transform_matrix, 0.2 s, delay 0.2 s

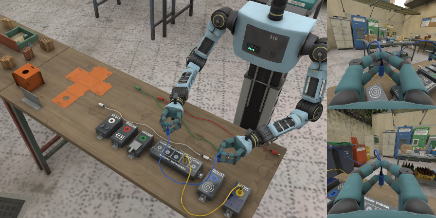R 645 -165 214, 94 33 4, 33 -94 3, 0, tips 19 -7 131, 19 6 132, -19 11 130, -19 -13 130. L 644 87 212, 90 -43 5, -43 -90 5, 0, tips 19 4 131, 19 -7 131, -19 -12 130, -19 12 130. Base. Camera 1349 308 1194, -57 -40 -72, -57 82 0
right matrix: -0.047 0.333 0.942 0.645 0.015 -0.943 0.334 -0.165 0.999 0.030 0.039 0.214; gripper: 0.000; thumb: 0.019 -0.007 0.131; index: 0.019 0.006 0.132; middle: -0.019 0.011 0.130; ring: -0.019 -0.013 0.130
left matrix: -0.022 -0.430 0.902 0.644 0.068 -0.901 -0.428 0.087 0.997 0.052 0.049 0.212; gripper: 0.000; thumb: 0.019 0.004 0.131; index: 0.019 -0.007 0.131; middle: -0.019 -0.012 0.130; ring: -0.019 0.012 0.130
base: 0.000 0.000 0.000

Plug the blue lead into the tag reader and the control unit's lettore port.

right matrix: -0.046 0.329 0.943 0.631 0.006 -0.944 0.330 -0.165 0.999 0.021 0.041 0.131; thumb: 0.019 0.010 0.123; index: 0.019 -0.019 0.117; middle: -0.019 -0.011 0.120; ring: -0.019 0.008 0.120
left matrix: -0.031 -0.437 0.899 0.631 0.073 -0.898 -0.434 0.085 0.997 0.052 0.060 0.130; thumb: 0.019 -0.011 0.122; index: 0.019 0.017 0.117; middle: -0.019 0.008 0.120; ring: -0.019 -0.009 0.120
